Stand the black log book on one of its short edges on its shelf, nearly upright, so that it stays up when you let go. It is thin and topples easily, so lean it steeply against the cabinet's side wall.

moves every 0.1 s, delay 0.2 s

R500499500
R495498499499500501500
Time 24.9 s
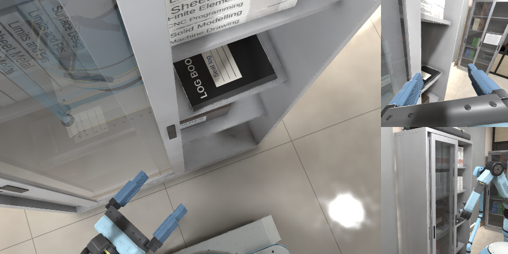C577 R487698269566507575573469439094e496597195

R487496497498501503500
R476493493496501505500e506497503
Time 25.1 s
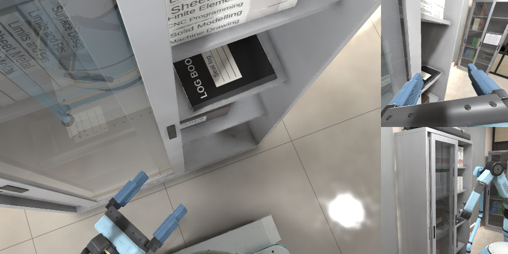C577 R487697268566508575573469439094e496597195

R466491490494502508500
R458488487493503509500
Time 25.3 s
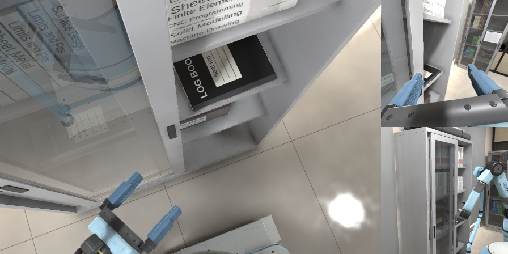C577 R482696267566512574573470439094e497596195

R452485485493503510500
R451481483493502511500e505498505
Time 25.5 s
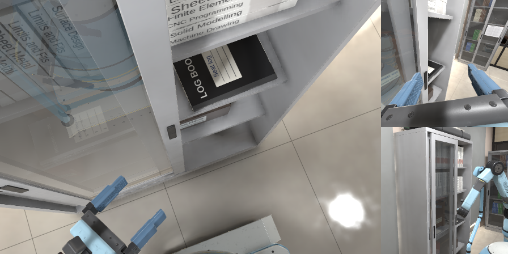C577 R473694265567520572574472439094e498595196

R453477482493502511500
R456471483494503511500
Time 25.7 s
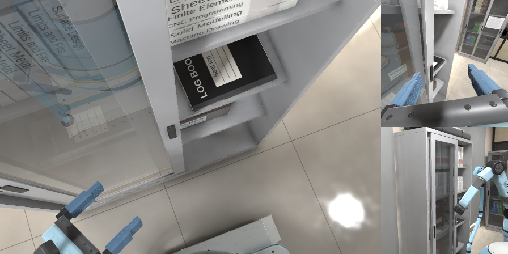C577 R462690261566529569575474439094e499595196

R459466483495503511500e506497502
R465460487496503512500e510494502
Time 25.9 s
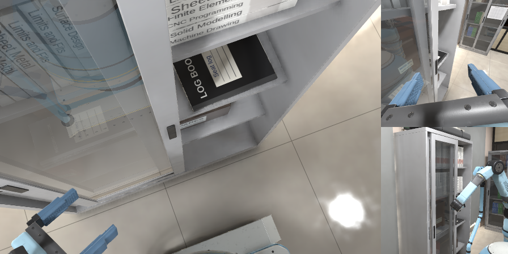C577 R453685257565538566576478439094e500594196

R472454491496504512500e512493499
R480449496498505513500
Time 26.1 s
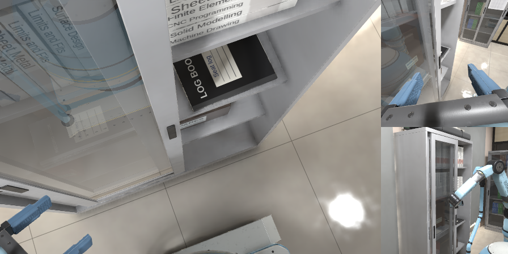C577 R445677254563545563576482438094e502593197

R488447500500505513500
R498445504502506513500
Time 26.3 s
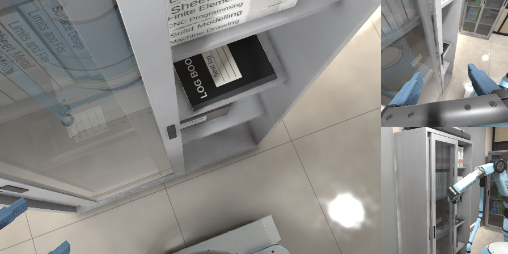C577 R440666253560553560575488435094e505592196

R506446507504507513500
R515448511507508513500
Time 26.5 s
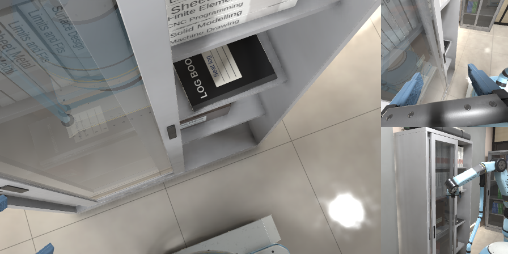C577 R439655253557558558573496432094e510589196

R522451513509509513500
R529456515510510513500
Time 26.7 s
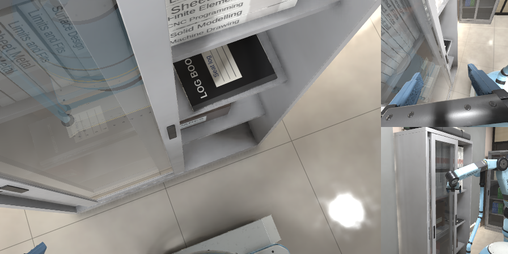C577 R442644256555561558569506428094e516587196

R533461516511510512500
R536467517511511512500
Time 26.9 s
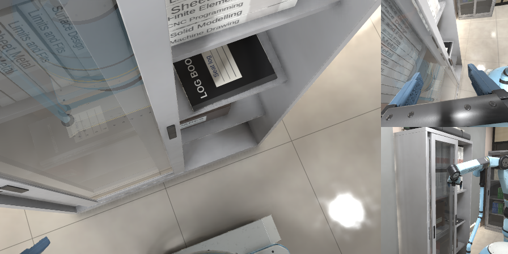C577 R448634259553562558562518424094e523584195

R537472517511511512500
R539478519511511511500
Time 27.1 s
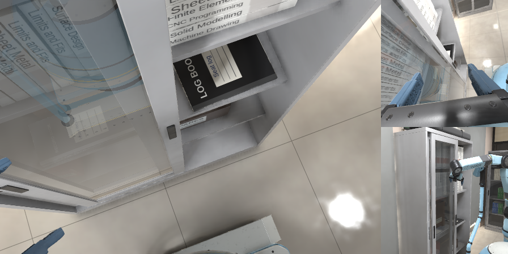C577 R455627262552562559554530421094e530581194

R540482519511511511500
R541486519511511512500
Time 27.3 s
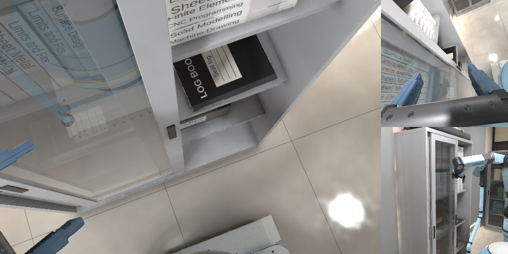C577 R464622266552561560545540420094e537580193

R541489519511512512500
R541493520510512512500
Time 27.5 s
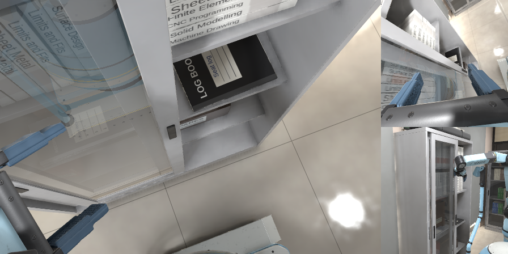C577 R472619270551561560534550420094e545578191

R540497520509511512500
R541499520509511512500
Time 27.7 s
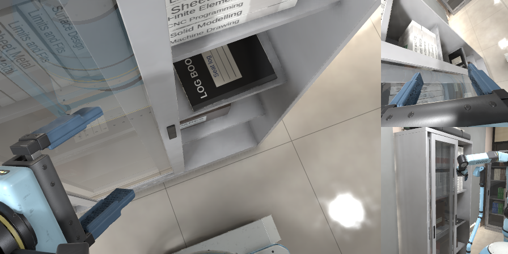C577 R481618275551561560522559422094e551578190

R540501520509512513500
R539504520509512513500e525499494
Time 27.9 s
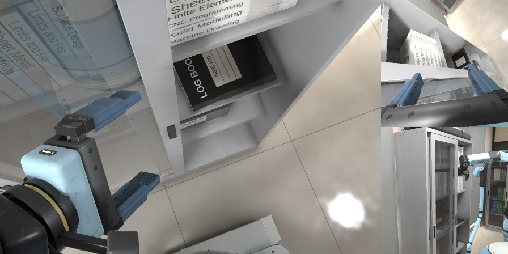C577 R490618279550562560510565425094e557577188

R538507520508511514500
R536511519508511514500
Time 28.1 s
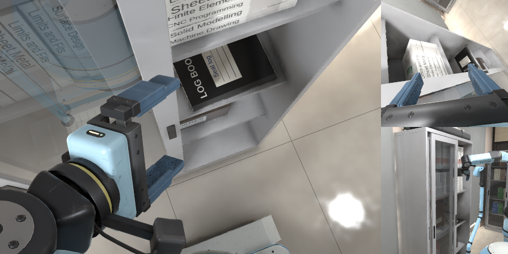C577 R499619283550563560496571429094e562577187

R536514519508511514500
R533519519507511514500
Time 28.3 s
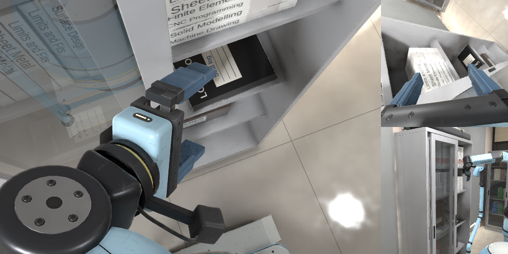C577 R506621287548564560483574434094e566577185

R531523519507511515500
R528529518508510515500
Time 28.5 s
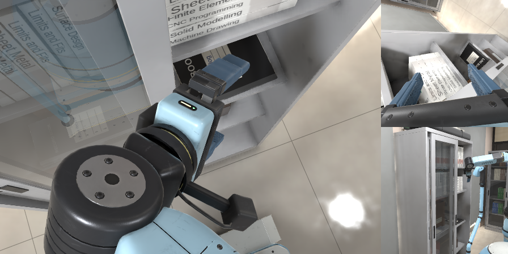C577 R514626292546566559470575440094e570577184

R526534518509509515500e512501497
R522539519508509515500e508501500
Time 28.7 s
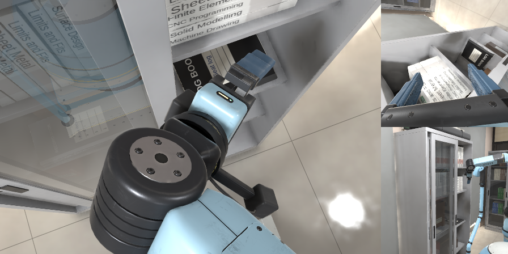C577 R520632296543567560458574448094e572577182

R519542521507508516500
R515544523506507517500
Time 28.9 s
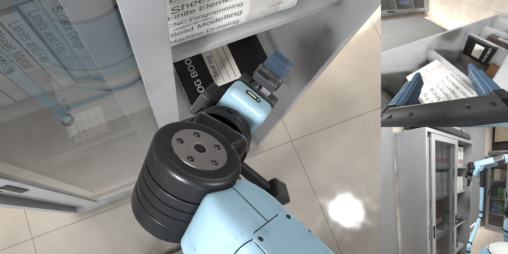C577 R525640300540568561446572456094e574577183

R514545525505507517500
R511545526504507518500
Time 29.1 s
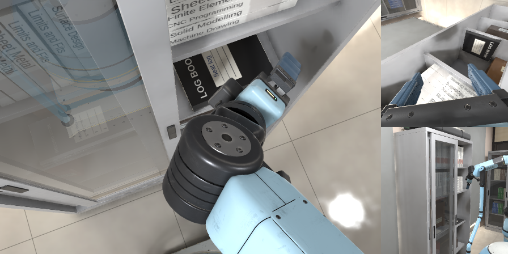C577 R529650305535570562435566462094e572577183

R509545526503506518500
R507543524502505519500
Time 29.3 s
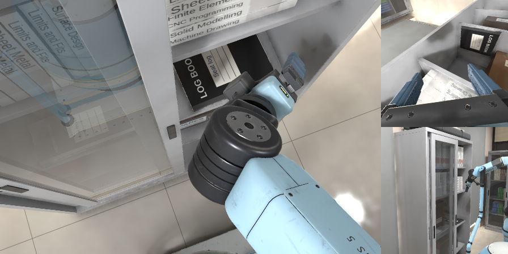C577 R531660310529572563425558468094e569577186

R506541523501505519500
R505540521501506519500
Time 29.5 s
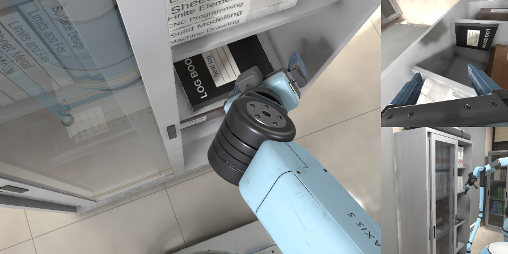C577 R533669316522574563417548472094e564577189

R504539519500507518500
R503537515500507518500
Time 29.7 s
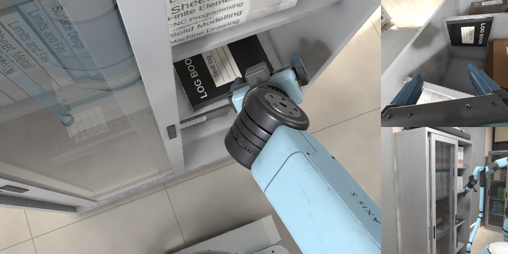C577 R534678320514577563410536477094e560577194

R503536513501508518500
R502535511501509517500e477505524
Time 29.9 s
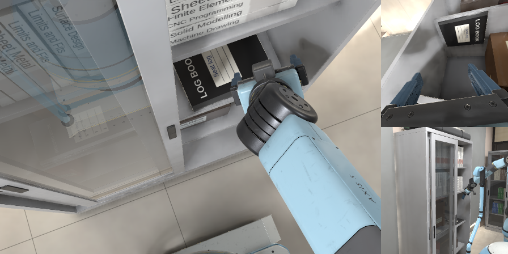C577 R535686324508578562405524482094e555578199

R500534509501510517500e478506525
R498531509501511516500
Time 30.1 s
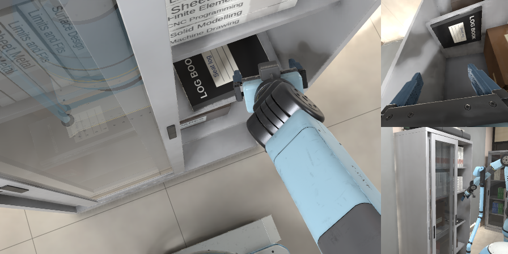C577 R536694326502578562401511489094e551579204

R499530509501511516500
R498529508500511516500
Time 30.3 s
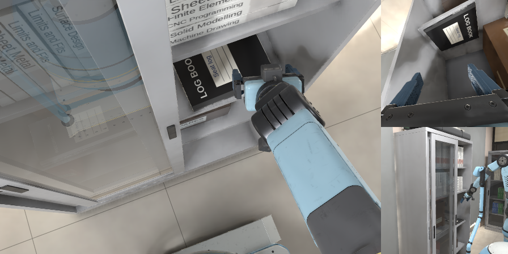C577 R535701328498578563400499497094e547580210

R498528507500511516500
R497528507500510516500
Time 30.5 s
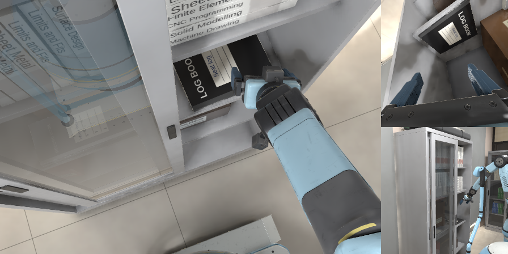C577 R535708330494577563401487505094e546582216

R497528505500510517500
R498528504500510517500
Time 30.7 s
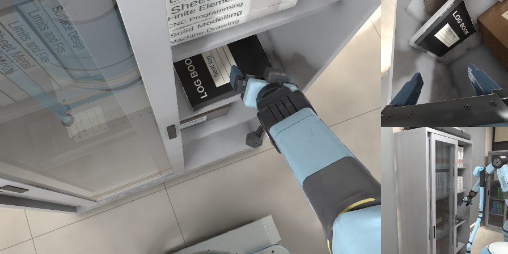C577 R534714332490576564404476513094e548584223

R497528503500509517500
R498528502499508518500
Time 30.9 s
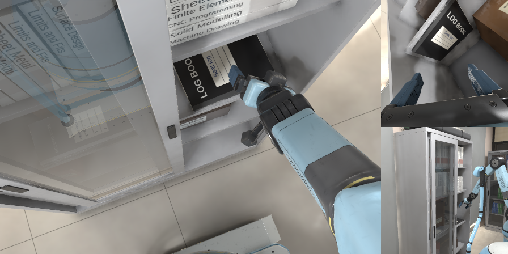C577 R534720332485575565409464520094e550586230

R499528500499508518500e513514533
R499528499499508518500
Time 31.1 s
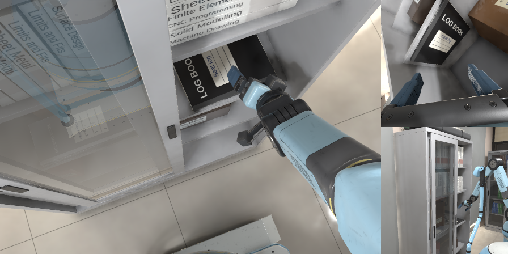C577 R534726333480573566416453526094e553589237

R498528499499508518500
R501528499498508518500
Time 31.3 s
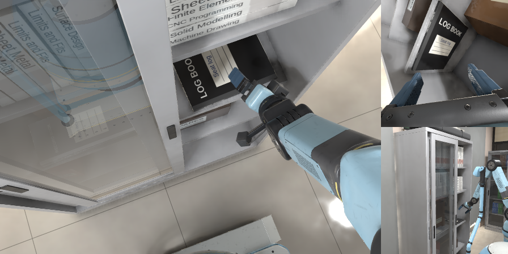C577 R533733333474570567425442531094e555592244

R499528498498508517500
R500529497498508517500e515525536
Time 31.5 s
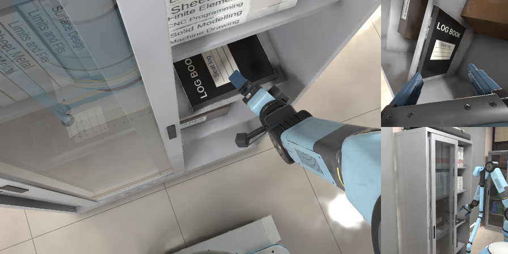C577 R533739333469567567435433537094e559596251

R499529498497508518500e516528537
R499527499497508516500
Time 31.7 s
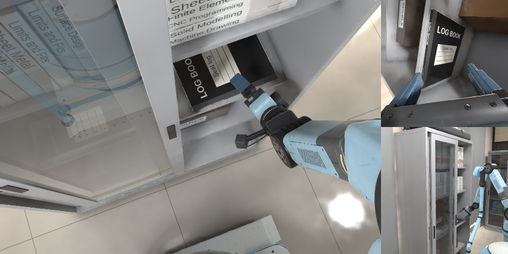C577 R533745332465564569446427542094e562602259

R499524499498507514500
R499518499499505511500
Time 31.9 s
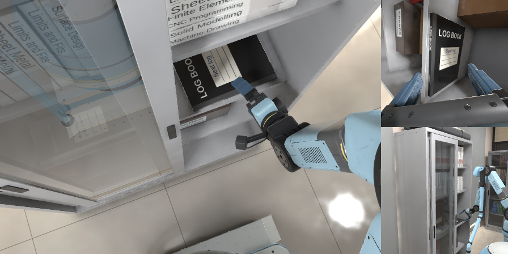C577 R533751332462561569458422546094e565607266

R500512500499503507500
R499506500499502504500
